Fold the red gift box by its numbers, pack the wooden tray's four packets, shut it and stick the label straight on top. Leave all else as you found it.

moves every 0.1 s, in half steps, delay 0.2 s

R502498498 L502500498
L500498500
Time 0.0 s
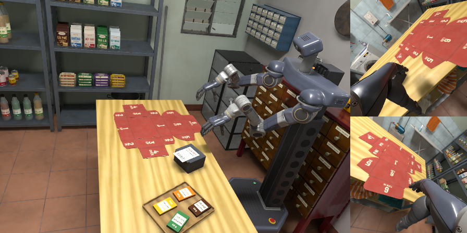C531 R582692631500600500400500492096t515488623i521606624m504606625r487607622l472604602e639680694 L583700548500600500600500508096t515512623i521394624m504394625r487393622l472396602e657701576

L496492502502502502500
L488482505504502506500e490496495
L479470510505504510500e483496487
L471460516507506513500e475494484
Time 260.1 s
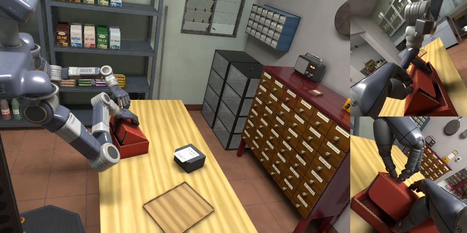C531 R464701541512599509578485561096t516489623i521598626m504607625r488607622l472604602e458677446 L454690556526591467444542571002t512461624i521443625m504443625r488443621l473440609e353666595

R498496496500500500500t499502500 L485526489t506505501
Rt499504501 L489516493t506505501
Ri500507499 L494508496t506506501
Ri500512498 L496504498500500500500
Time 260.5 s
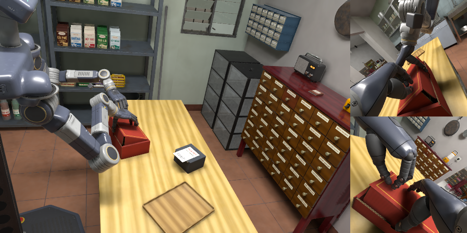C531 R463702540512599509578485561096t516489622i521592627m504607625r488607622l472604602e457677446 L451695555526591467444542571003t514461624i521443625m504443625r488443621l473440609e350669593

Ri500512498 L498502498e500494504
Ri500507498 Lt503505501
Ri500503499
Rt499503500 Lt502505501
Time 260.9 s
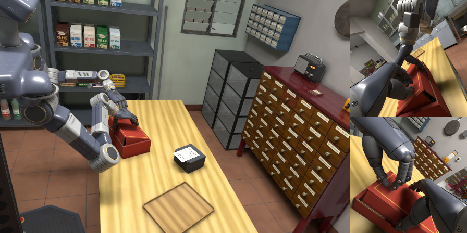C531 R463701540512599509578485561096t515489623i521603625m504607625r488607622l472604602e457677446 L451695555526591467444542571004t516463624i521443625m504443625r488443621l473440609e350670593

hold
hold
Lt501505502
hold
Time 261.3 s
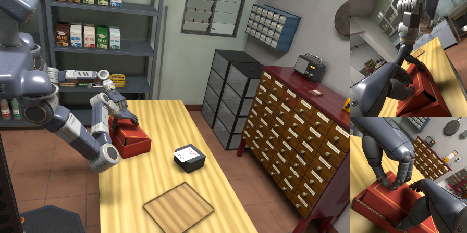C531 R463701540512599509578485561096t515490623i521606624m504607625r488607622l472604602e457677446 L451695555526591467444542571005t516463624i521443625m504443625r488443621l473440609e350669593

hold
Lt500505501
hold
hold
Lt500504501
hold
hold
Lt500504501
Rt500502501 Lt499504501
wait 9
Lt499503500
hold
hold
Rt501502500
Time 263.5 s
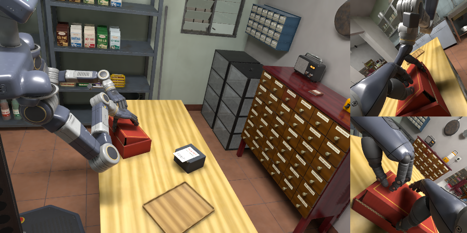C531 R463701540512599509578485561096t515490623i521606624m504607625r488607622l472604602e457677446 L451695554526591467444542571005t515464624i521443625m504443625r488443621l473440609e350669593

hold
hold
Rt500503501
hold
Lt500502501
Lt500501501
hold
hold
Rt500502500
hold
hold
Lt500501500
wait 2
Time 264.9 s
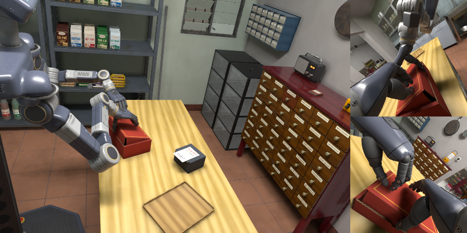C531 R463701540512599509578485561096t515490623i521606624m504607625r488607622l472604602e457677446 L451695555526591467444542571005t515464624i521443625m504443625r488443621l473440609e350669593

hold
hold
hold
Rt501502501
hold
hold
Lt501500500
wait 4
Rt500502500
hold
hold
Rt500502501
hold
hold
hold
Rt501502500
R500500498
Lt501500500
hold
Rt500502501
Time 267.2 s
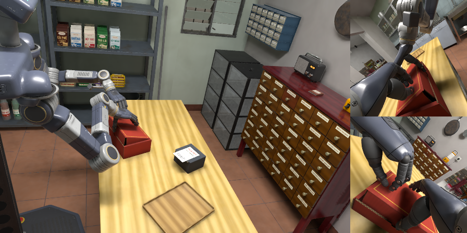C531 R463701540512599509578485561096t516490623i521606624m504607625r488607622l472604602e457677446 L451695555526591467444542571005t515463624i521443625m504443625r488443621l473440609e350669593

Rt500503501
Rt500503501
Rt500502500
hold
hold
Rt500503501 Lt500500501
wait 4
Rt500502500 Lt500501499
hold
hold
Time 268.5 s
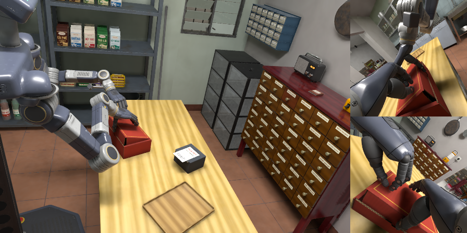C531 R463701540512599509578485561096t516491623i521606624m504607625r488607622l472604602e457677446 L451695555526591467444542571004t515463625i521443625m504443625r488443621l473440609e350669593

hold
Rt500502501
hold
hold
hold
Rt500502500
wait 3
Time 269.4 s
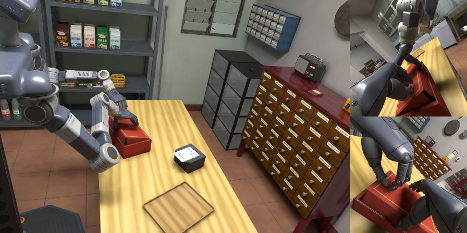C531 R463701540512599509578485561096t516491623i521606624m504607625r488607622l472604602e457677446 L451695555526591467444542571004t515463624i521443625m504443625r488443621l473440609e350669593

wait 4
Lt500500501
hold
hold
Rt499502500
hold
Lt500501500
hold
hold
hold
Rt500501501 Lt500501500
hold
hold
hold
Rt500502500 Lt500502500
hold
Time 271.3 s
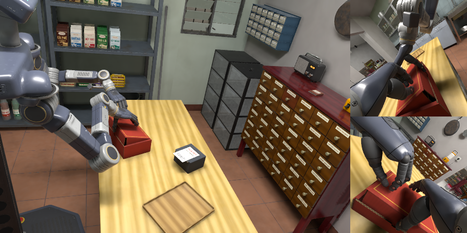C531 R463701540512599509578485561096t515490623i521606624m504607625r488607622l472604602e457677446 L451695555526591467444542571004t515463624i521443625m504443625r488443621l473440609e350669593

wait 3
R481486485502490498500t500508503i500495501m500494500r500494500l500496502
R462470473504482496500t500507502i500488501m500488500r500488500l500491505e502500472 L498502496
R457456469507488491500t500504501i500487501m500488500r500488500l500492504e502496478 L491512493500492500500
R467448468507496487500t500499500i500488500m500488500r500488500 L487526487500486500500
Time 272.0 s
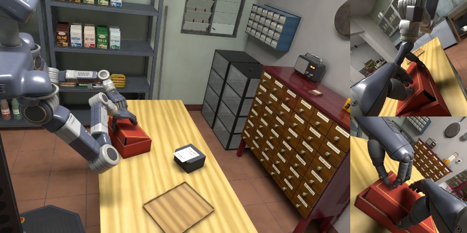C531 R461699539512599511575484564094t515494624i521602625m504603625r488603622l472602603e457678445 L451695555526591467444542571005t515463624i521443625m504443625r488443621l473440609e350669593

R491454463507506481500i500489500m500488500r500488500l500491503 L487530489500488500500t501501501
R515468457506514475500i500489500m500488500r500488500l500487502 L489530491500492500500
R530480454504518474500i500489500m500488500r500488500l500488501 L491530493t502501501
R539488455502520474500t499499500i500489500m500488500r500488500l500492499e504494474 L496528494
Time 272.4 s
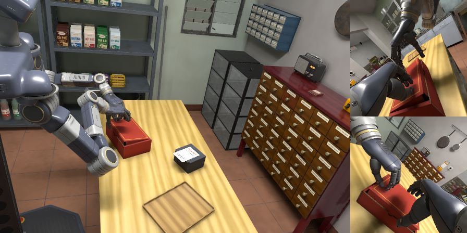C531 R457689531524596516572471563077t516495625i521586626m504587625r488587622l473589609e457677440 L449700553529591469439543567004t514463624i521443625m504443625r488443621l473440609e345673590

R543492457502520474500i500489500m500488500r500488500l499492499e508490471 L498522496
R547492456502518474500t500509501i500497499m500499499r500496500l499496500e506490467 L498514498
R550494452504518474500t500502500i500497500m500497500r500497500l500498500e503488456 L498508498
R558496447506516473500t500509499i500498500m500497500r500498500l500497500e502482442 L498504498t501503501
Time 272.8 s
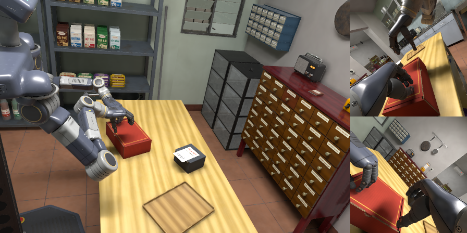C531 R467687522545588513573455552063t515494625i521572626m504572626r488572622l472576609e458676434 L448706552529590469438543566003t515462624i521443625m504443625r488443621l473440609e343676587

R570502448508508477500t500507499i500497500e500472422 L500488496t501505501
R576510448511502485500t500508499e497462408 L500468498502500502500
R578516450511494491500t500511500e490450400 L507446512506502506500t500502500
R579520452512488495500t500513500e484442401 L512438525513506509500t499499500
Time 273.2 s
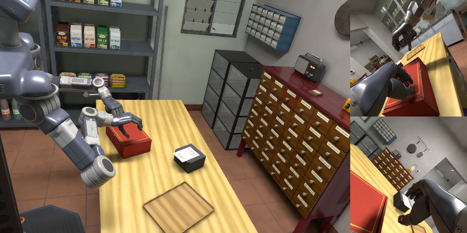C531 R482686511561578513568440542050t515505625i521570625m504570625r488570622l472573609e458672421 L448704552529591469438542566005t516464625i521443625m504443625r488443621l473440609e343675587

R579522452514486499500t500514500e477444412 L519456539519510515500
R581522454514484499500t500506500i500497500m500499500 L526478548523512518500
R581524456514484499500t501516497i500491498m500495499 L530486552523512518500
R581524456514484499500t500502500i500501500m499500500 L528486552523512518500e570432525
